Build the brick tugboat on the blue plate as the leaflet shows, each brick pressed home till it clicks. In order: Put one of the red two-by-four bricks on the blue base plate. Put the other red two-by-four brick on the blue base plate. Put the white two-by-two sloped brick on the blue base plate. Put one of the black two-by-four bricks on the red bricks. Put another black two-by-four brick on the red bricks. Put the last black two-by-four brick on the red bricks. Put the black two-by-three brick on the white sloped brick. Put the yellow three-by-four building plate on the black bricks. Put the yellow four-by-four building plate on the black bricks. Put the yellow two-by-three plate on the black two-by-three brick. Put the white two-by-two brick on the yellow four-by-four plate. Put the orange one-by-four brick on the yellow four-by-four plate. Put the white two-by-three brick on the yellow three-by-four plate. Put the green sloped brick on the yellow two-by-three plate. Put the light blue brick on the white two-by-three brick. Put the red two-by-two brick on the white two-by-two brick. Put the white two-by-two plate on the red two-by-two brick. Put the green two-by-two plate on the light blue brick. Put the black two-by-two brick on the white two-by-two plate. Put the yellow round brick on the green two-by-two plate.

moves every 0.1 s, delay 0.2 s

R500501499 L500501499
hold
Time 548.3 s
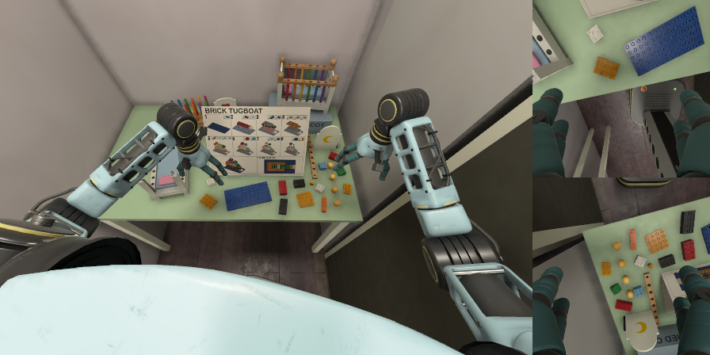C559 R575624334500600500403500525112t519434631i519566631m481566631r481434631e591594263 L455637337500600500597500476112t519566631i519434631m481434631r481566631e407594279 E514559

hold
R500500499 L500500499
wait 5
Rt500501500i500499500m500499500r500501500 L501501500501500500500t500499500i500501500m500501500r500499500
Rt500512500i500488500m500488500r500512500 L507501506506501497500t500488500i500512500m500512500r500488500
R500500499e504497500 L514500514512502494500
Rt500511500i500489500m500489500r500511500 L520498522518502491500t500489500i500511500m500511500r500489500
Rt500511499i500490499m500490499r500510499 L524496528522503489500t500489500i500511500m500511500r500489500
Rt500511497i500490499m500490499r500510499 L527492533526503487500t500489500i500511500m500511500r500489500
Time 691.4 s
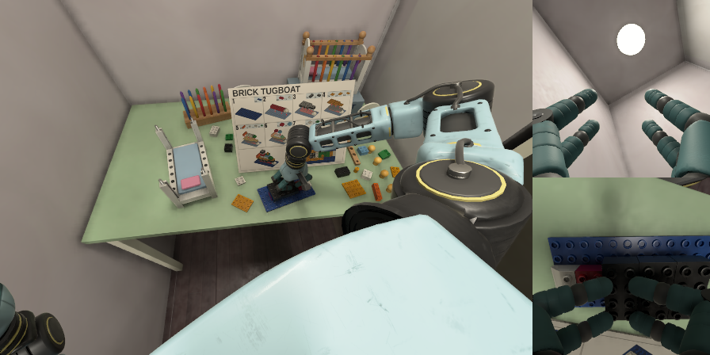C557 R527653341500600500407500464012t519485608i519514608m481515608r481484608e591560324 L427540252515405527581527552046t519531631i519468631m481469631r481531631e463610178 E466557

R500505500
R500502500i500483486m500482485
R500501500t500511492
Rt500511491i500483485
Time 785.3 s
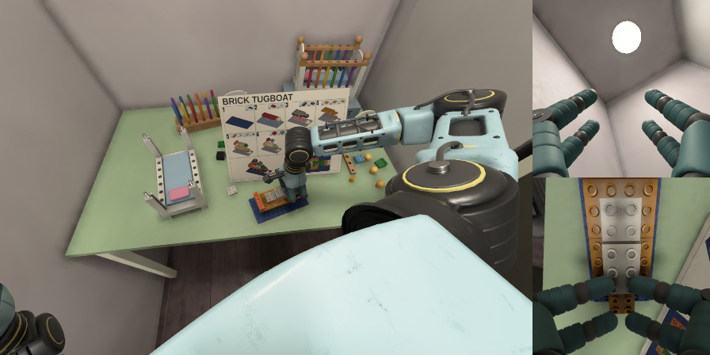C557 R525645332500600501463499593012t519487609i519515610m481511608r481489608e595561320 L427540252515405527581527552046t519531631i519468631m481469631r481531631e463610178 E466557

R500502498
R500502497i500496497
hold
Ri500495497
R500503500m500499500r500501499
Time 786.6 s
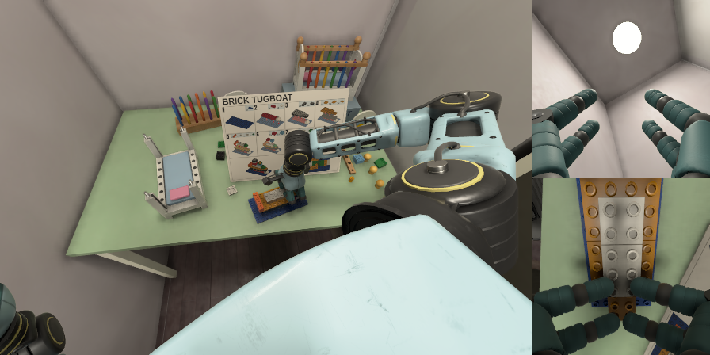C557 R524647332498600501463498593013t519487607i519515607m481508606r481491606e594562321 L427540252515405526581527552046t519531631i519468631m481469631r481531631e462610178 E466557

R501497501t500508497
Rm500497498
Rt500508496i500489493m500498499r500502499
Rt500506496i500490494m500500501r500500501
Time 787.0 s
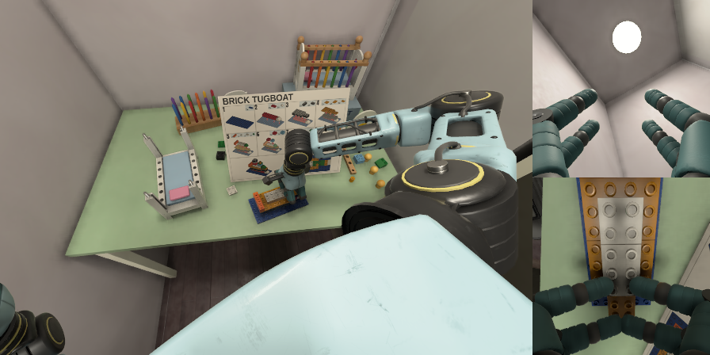C557 R525646332499600501463499593012t519486608i519514609m481506604r481494604e595562320 L427540252515405527581527552046t519531631i519468631m481469631r481531631e463610177 E466557

Rt500505497i500492495m500501501r500498501
Rt500504498i500494497m500503502r500497502
Rt500503498i500495497m500503502r500497502
R500500499t500503499i500496498m500503502r500497502
Rt500501499i500498499m500501500r500499500
Rt500500499i500500499m500498499r500502499
Rt500498500i500502500m500500499r500500499
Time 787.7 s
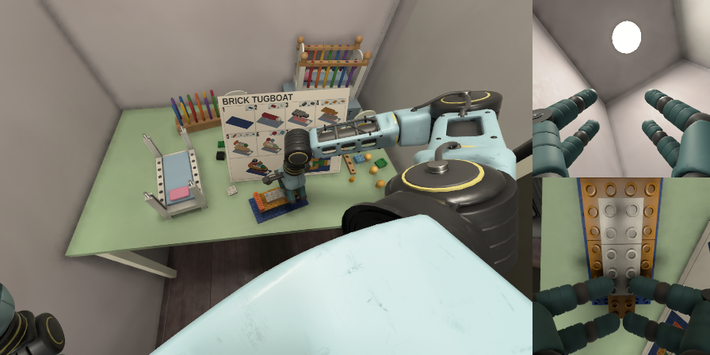C557 R525646332500600501463499593012t519487609i519515609m481510607r481490607e594562321 L427539252515405527581527552046t519531631i519468631m481469631r481531631e463610178 E466557

Rt500495500i500505500m500503499r500497499
Rt500496500i500504500m500506500r500494500
Ri500502500m500507502r500494502
Rr500495502
Ri500499500m500504502r500496502
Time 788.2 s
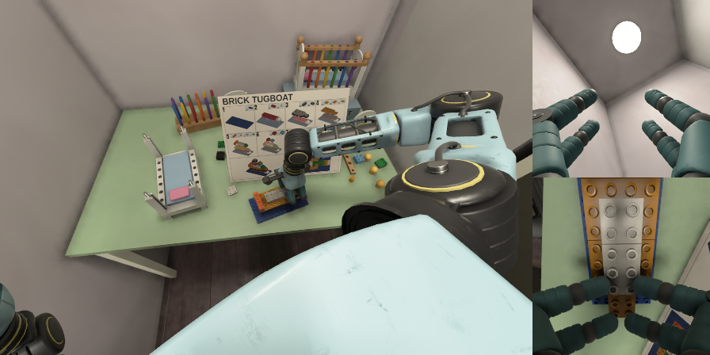C557 R525646332500600501463499593020t519483609i519518609m481511606r481488606e595562321 L427540252515405527581527552046t519531631i519468631m481469631r481531631e463610178 E466557

R500498500
R500495499r500498501
R502487500r500499501
R506479502499500500500r500500501
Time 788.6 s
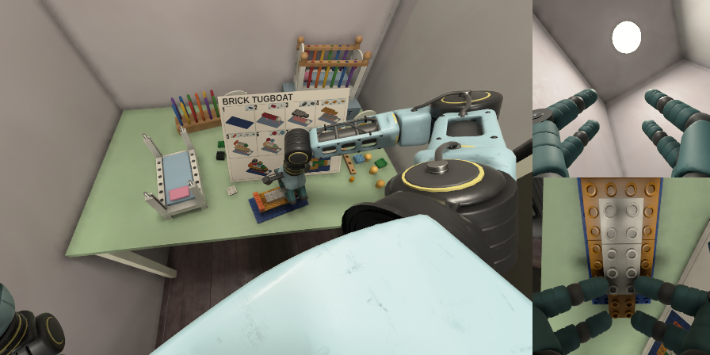C557 R525646332500600501463499593020t519482609i519518609m481517608r481483608e595562321 L427540252515405527581527552046t519531631i519468631m481469631r481531631e463610178 E466557

R517476507499501499500
R533480513500501497500
R552488520501501496500
R568495527502500495500
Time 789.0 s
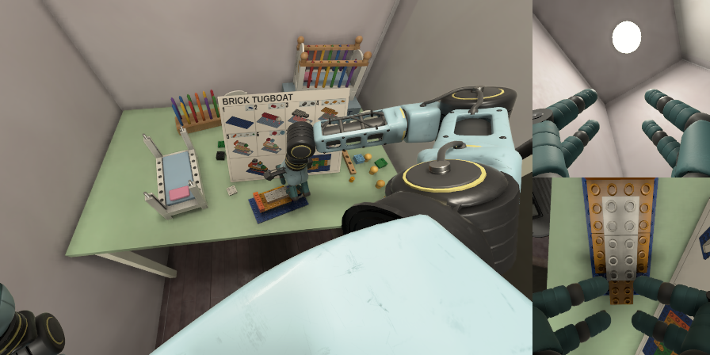C557 R526640332500600501463499593020t519482609i519518609m481517609r481483609e597559319 L427540252515405527581527552046t519531631i519468631m481469631r481531631e463610178 E466557

R578499531502500495500
R583501533502500494500e524470469
R584501533502500494500e519475471
R585502533502500494500
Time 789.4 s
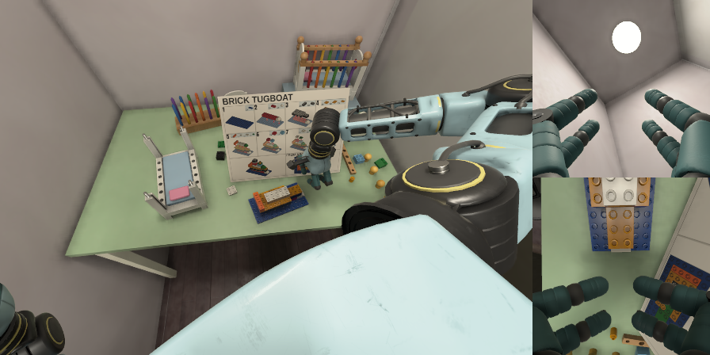C557 R546637340504600502464500593020t519482609i519518609m481517609r481483609e606548311 L427540252515405527581527552046t519531631i519468631m481469631r481531631e463610178 E466557

R585502533502501494500
R585504533503501493500
R585507533503501493500
R584511533503500493500
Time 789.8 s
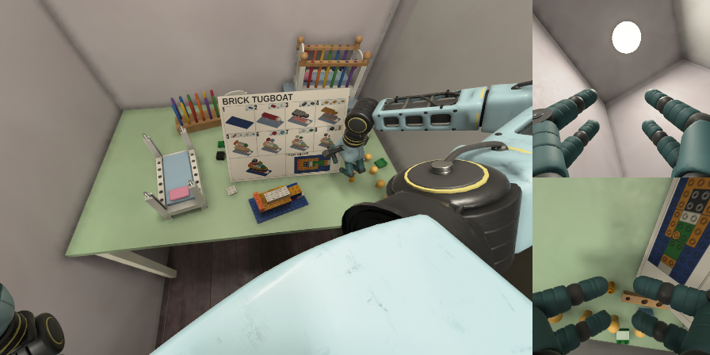C557 R574637351510599504464500593020t519482609i519518609m481517609r481483609e611541302 L427539252515405527581527552046t519531631i519468631m481469631r481531631e462610178 E466557

R583515533503500494500
R581517532503500494500
R573520529503500494500
R561524524502500495500
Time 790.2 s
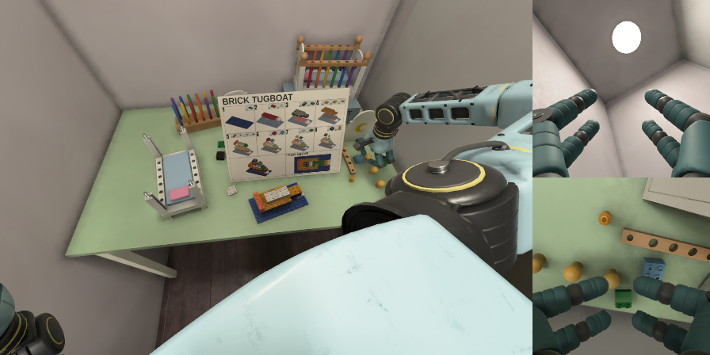C557 R601640362516598506465500593020t519482609i519518609m481517609r481483609e612540301 L427540252515405527581527552046t519531631i519468631m481469631r481531631e462610178 E466557

R544527517502500496500
R526530511
R513526505501500498500
R504517502
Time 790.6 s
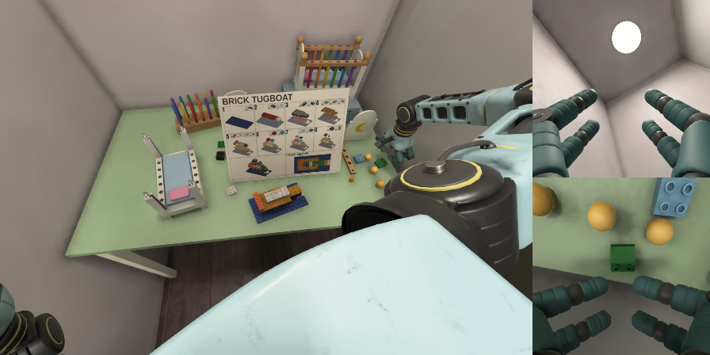C557 R623647371521597508465500594020t519482609i519518609m481517609r481483609e609546307 L427539252515405527581527552046t519531631i519468631m481469631r481531631e462610177 E466557

hold
hold
hold
hold
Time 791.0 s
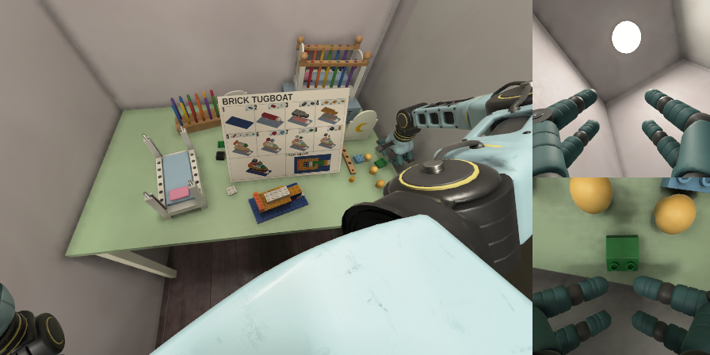C557 R627653372522597509465500594020t519482609i519518609m481517609r481483609e607550310 L427540252515405527581527552046t519531631i519469631m481469631r481531631e462610177 E466557

R499501500
R499502500
R498506500
R497510500
R497512500
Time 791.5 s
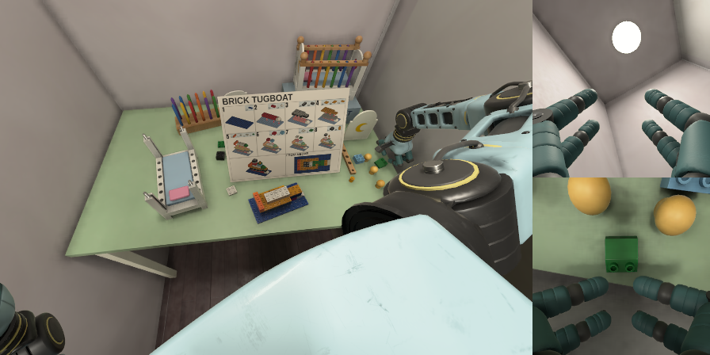C557 R626653372523597509465500594020t519482609i519518609m481517609r481483609e606550310 L427540252515405527581527552046t519531631i519468631m481469631r481531631e462610178 E466557

R498510500
R499507500
R499505499
R499504499
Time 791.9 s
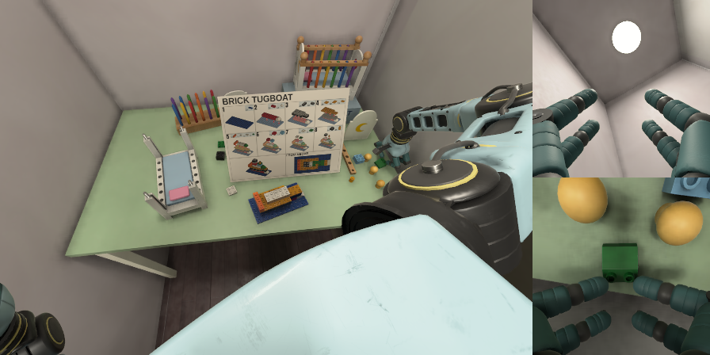C557 R626657372523597509465500594020t519482609i519518609m481517609r481483609e605552311 L427540252515405527581527552046t519531631i519468631m481469631r481531631e462610177 E466557

hold
hold
Rt500504501i500495500m500496501r500505500
hold
Rt500499500i500499499m500500501r500500499
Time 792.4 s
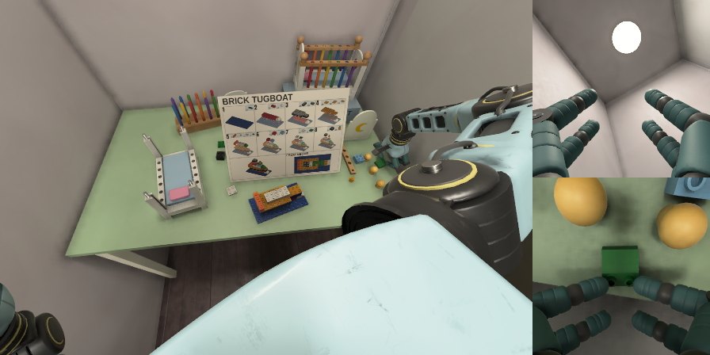C557 R626658372523597509465500594020t519482608i519518609m481517609r481483609e605553312 L427540252515405527581527552046t519531631i519468631m481469631r481531631e462610178 E466557

Rt500501498i500495496m500498498r500502498
Rt500504498i500492495m500495497r500504497
R500498500t500504499i500494497m500496497
R500495499i500493497m500497498
